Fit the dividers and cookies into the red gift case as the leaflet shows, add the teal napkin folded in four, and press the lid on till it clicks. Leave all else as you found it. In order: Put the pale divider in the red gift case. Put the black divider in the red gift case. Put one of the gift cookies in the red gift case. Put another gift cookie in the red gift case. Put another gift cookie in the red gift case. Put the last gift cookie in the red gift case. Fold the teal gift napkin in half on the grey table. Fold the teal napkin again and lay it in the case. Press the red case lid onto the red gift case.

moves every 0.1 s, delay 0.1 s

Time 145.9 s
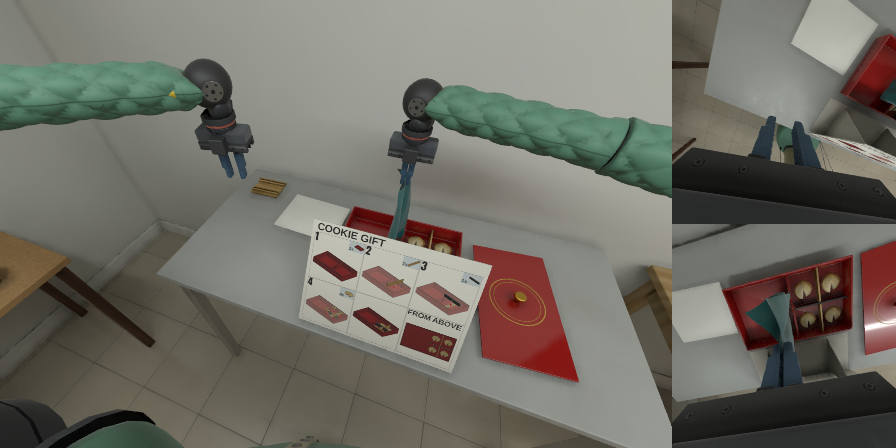C546 R546619401499600499594500465002e646563324 L437608394501600500599499485024e332539322 E509546

hold
hold
hold
hold
hold
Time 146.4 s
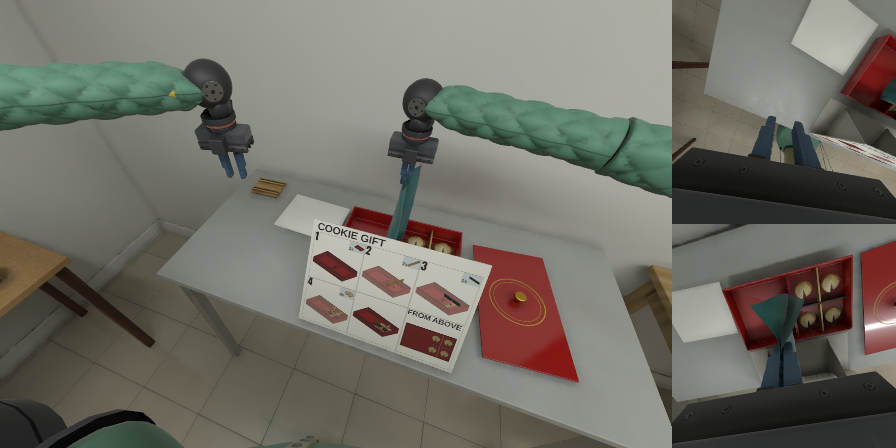C546 R546619401499600499594500465002e646563324 L437608394501600500599499485024e332539322 E509546

hold
hold
hold
hold
hold
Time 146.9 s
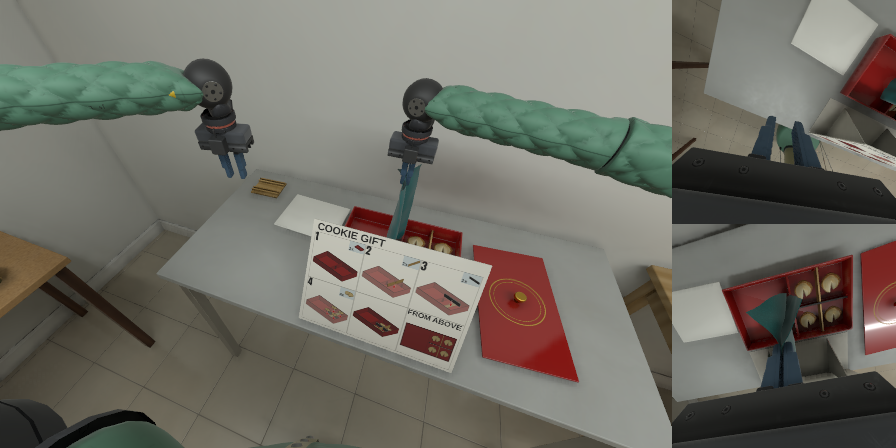C546 R546619401499600499594500465002e646563324 L437608394501600500599499485024e332539322 E509546

hold
hold
hold
hold
R506502497
R510505496500500499500
